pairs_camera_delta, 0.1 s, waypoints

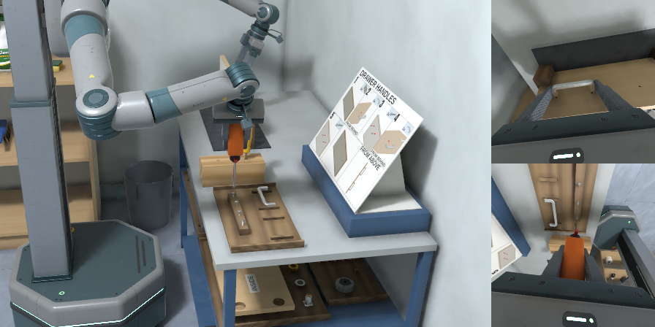R -29 -55 1689, -7 56 83, -100 1 -10, 42. L -34 -330 2336, -44 84 33, 19 45 -87, 105. Base. Camera 902, 3 -89 -45

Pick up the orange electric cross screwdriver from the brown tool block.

R: position x=-1 y=+6 z=+4 grip=-10 | L: position x=-4 y=+0 z=-1 rotation rx=+0.3 ry=-0.7 rz=+0.2 grip=-10 | base forward=+0 left=+0 turn_left=+0.0
